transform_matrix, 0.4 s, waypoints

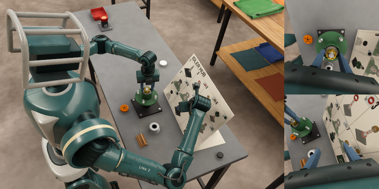R 540 -131 186, 20 52 -83, 93 -36 0, 72. L 452 90 149, 0 0 -100, 92 -38 0, 43. Base. Camera -2 -623 1108, 33 55 -77, 87 -49 1
right matrix: 0.296 0.934 0.201 0.540 0.778 -0.358 0.516 -0.131 0.554 0.004 -0.832 0.186; gripper: 0.072
left matrix: 0.383 0.924 0.000 0.452 0.924 -0.383 -0.003 0.090 -0.003 0.001 -1.000 0.149; gripper: 0.043
base: 0.000 0.000 0.000

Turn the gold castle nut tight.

left matrix: 0.382 0.924 0.000 0.452 0.924 -0.382 -0.003 0.090 -0.003 0.001 -1.000 0.149; gripper: 0.000
